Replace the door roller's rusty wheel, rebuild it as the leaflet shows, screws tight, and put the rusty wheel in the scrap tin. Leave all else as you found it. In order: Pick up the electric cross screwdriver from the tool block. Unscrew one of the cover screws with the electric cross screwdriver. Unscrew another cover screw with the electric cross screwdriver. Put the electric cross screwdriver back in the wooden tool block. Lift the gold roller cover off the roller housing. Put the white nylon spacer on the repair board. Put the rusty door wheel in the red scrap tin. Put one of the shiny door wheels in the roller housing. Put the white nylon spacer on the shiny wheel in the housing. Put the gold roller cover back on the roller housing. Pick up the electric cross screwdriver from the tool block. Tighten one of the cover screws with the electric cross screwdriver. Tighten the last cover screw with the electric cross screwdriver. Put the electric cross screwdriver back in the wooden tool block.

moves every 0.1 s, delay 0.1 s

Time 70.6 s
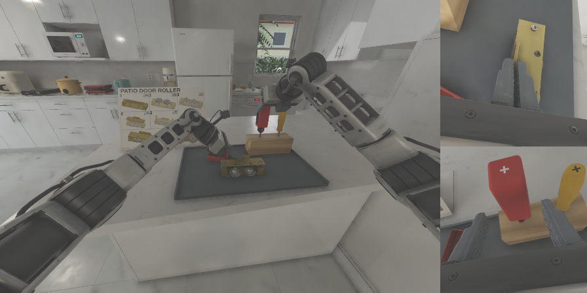C528 R544535386493560580600500509065e589546301 L519572361576564508510500401003e443551294

L500504500
hold
L500501500
L500501500
L500501500
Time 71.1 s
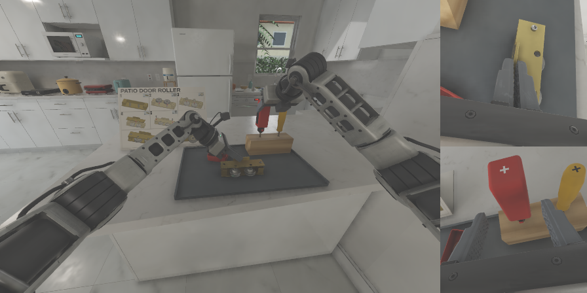C528 R544535386493560580600500509065e589546301 L519573361576564508510500401003e443552294

hold
L500500500
hold
L500500500
hold
hold
L500501500
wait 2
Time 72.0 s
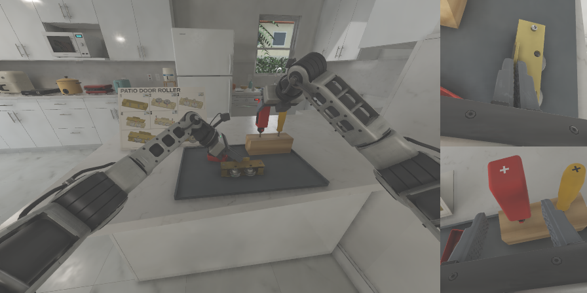C528 R544535386493560580600500509065e589546301 L519574361576564508510500401003e444552294

hold
L499500500
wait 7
L500500499
hold
L500501500
hold
hold
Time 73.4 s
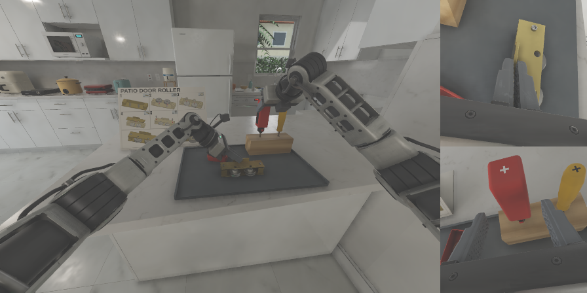C528 R544535386493560580600500509065e589546301 L519574361576564508510500401003e443552294

L500500499500501500500
hold
hold
hold
hold
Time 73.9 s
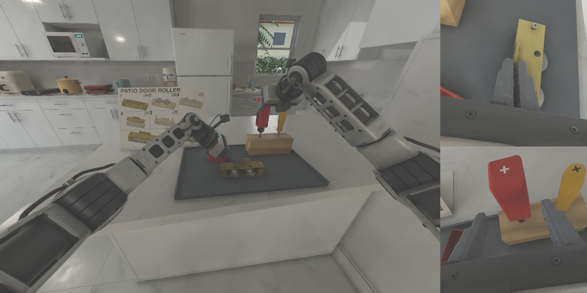C528 R544535386493560580600500509065e589546301 L519575361576564508509500400004e444552294

hold
hold
hold
hold
hold
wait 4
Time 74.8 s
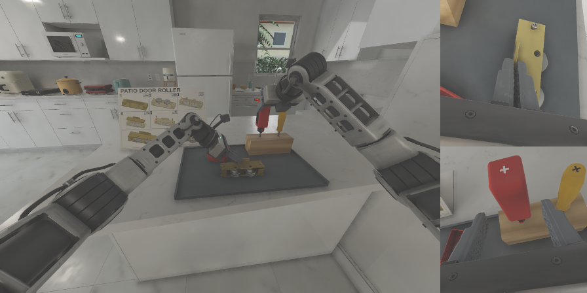C528 R544535386493560580600500509065e589546301 L519575361576564508509501400003e444552294

hold
hold
hold
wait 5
L500499500499500499500
L500498500500500498500
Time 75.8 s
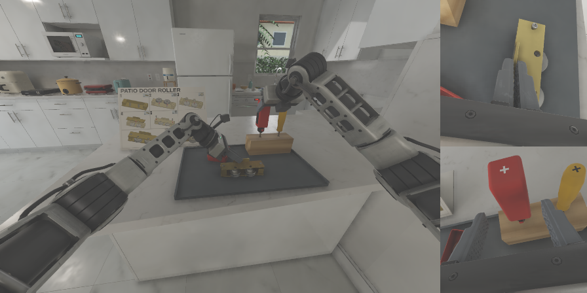C528 R544535386493560580600500509065e589546301 L519575361576564508510501400003e444552294

L500498500500500497500
L499497500500500496500
L500498499500501497500
L500498499500502498500
L500498499500502499500
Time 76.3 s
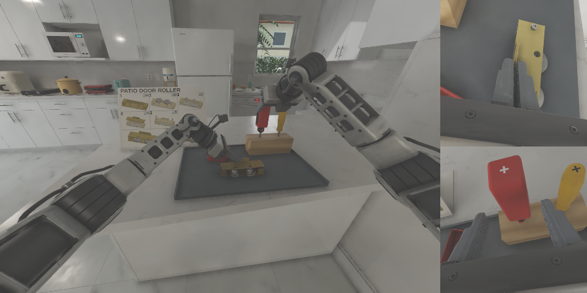C528 R544535386493560580600500509065e589546301 L518574361578562507509500400004e443553293

L500498499500502499500
hold
L500498499500501499500
hold
L499498499500501500500
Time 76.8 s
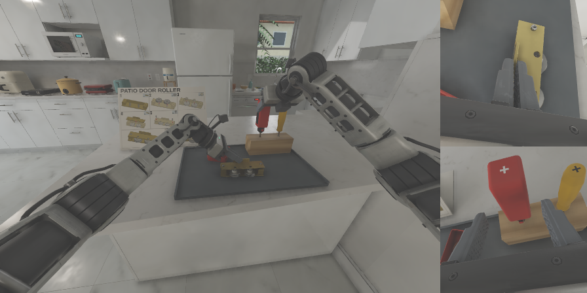C528 R544536386493560580600500509065e589546301 L519574360579561505506500400003e444553294

hold
hold
hold
hold
hold
R501500491500500500496
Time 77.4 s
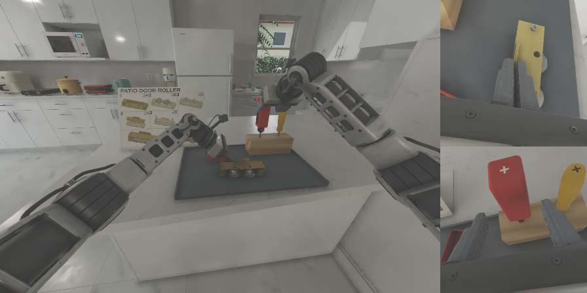C528 R544536386493560580600500509065e589546301 L519574360579562504505500400003e444553294

R502501481500499501492
R505504474502494501500
R507508472504489502500
R509510475505485503500
R508511478505483503500
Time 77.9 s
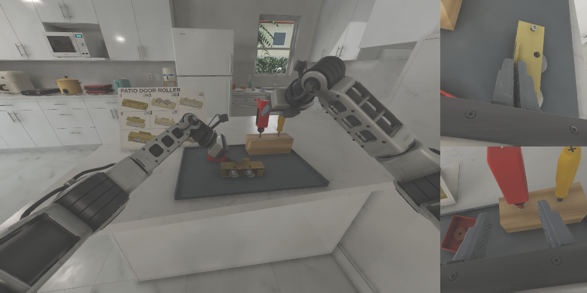C528 R546537376485557580598501517057e598550294 L519574360578562504505500400003e444552294

R508511481506483503500
R508511482506483503500
R508511482505483503500 L500500500
R507511483505483503500
R507512484506482504500
